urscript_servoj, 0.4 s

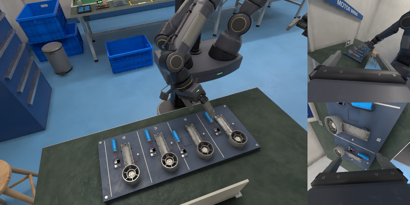R joints -48 52 -87 118 82 67 -7, 460 -213 66, 39 39 -83, -83 -23 -50, 110. L joints 40 6 0 118 64 88 57, 379 232 245, 41 -91 -7, -88 -42 21, 110. Torso joints 444. Base. Camera 832 -475 575, -67 15 -72, 28 96 -6
servoj([-0.8292, 0.9116, -1.5182, 2.0624, 1.4265, 1.1694, -0.1230]) # right
rq_move(0) # right
servoj([0.7017, 0.1064, 0.0040, 2.0625, 1.1234, 1.5358, 0.9887]) # left
rq_move(0) # left
set_torso([0.444])
set_base([0.000, 0.000, 0.0000])

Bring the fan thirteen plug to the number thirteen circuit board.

servoj([-1.0499, 1.1600, -1.6409, 1.9734, 1.4118, 1.1601, -0.3929]) # right
servoj([0.7022, 0.1080, 0.0037, 2.0624, 1.1229, 1.5362, 0.9869]) # left
set_base([0.000, 0.000, 0.0004])
